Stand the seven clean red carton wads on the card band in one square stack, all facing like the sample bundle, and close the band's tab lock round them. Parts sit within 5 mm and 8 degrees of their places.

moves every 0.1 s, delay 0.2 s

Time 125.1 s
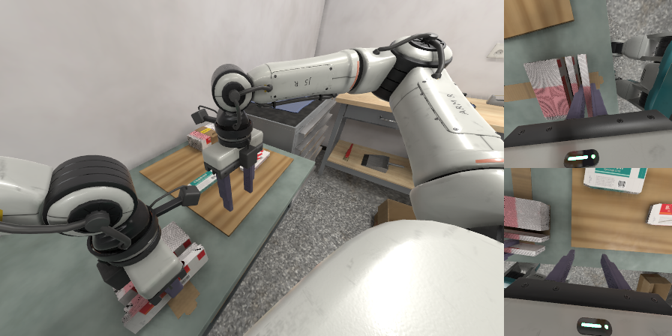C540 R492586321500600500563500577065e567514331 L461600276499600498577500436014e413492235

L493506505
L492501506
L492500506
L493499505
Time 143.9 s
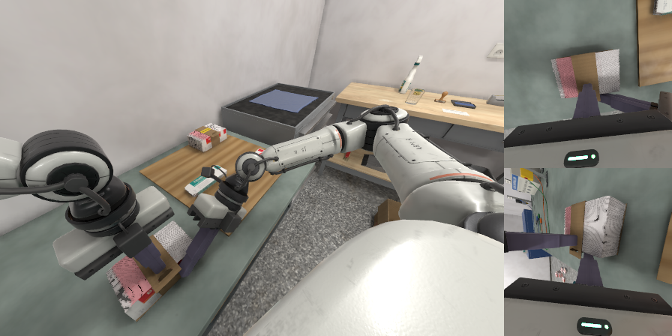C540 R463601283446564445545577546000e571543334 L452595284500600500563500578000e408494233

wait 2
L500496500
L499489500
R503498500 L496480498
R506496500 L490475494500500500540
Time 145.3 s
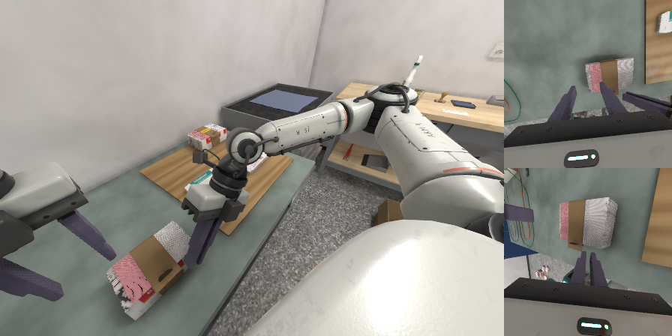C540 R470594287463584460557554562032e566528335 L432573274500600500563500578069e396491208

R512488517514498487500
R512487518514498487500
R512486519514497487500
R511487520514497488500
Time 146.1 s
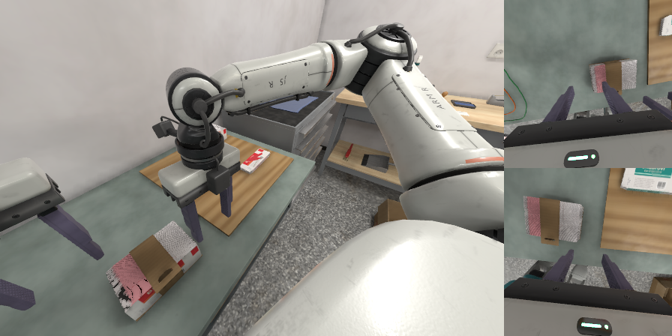C540 R479584302497600496563505577070e551510332 L430572273500600500563500578069e396491207

hold
R500500500
hold
hold
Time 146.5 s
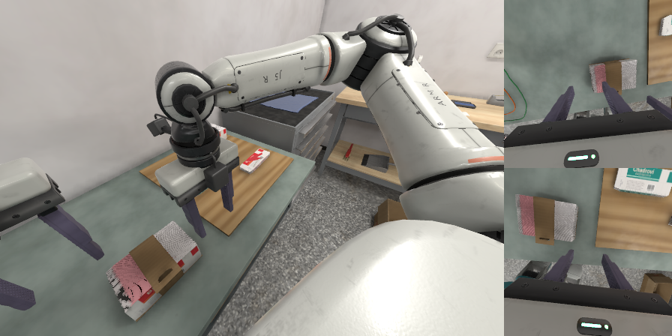C540 R480583303500600500563500578070e549509331 L430572273500600500563500578069e396491207

hold
hold
hold
hold
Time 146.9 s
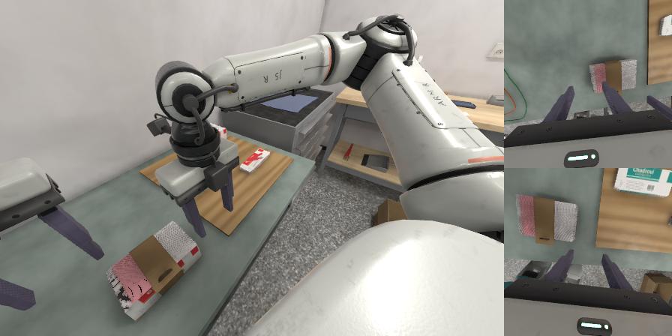C540 R480583303500600500563500578070e550509331 L430572273500600500563500578069e396491207

hold
hold
hold
hold
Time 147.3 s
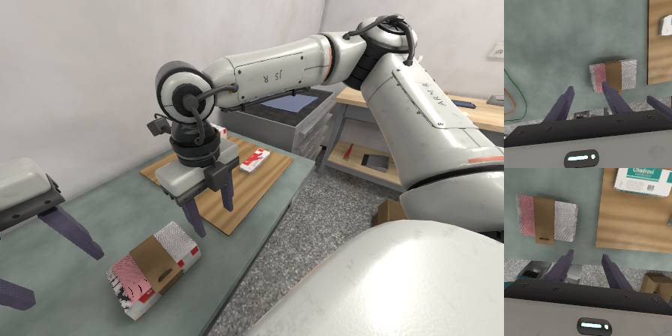C540 R480583303500600500563500578070e550509331 L430572273500600500563500578069e396491207

done
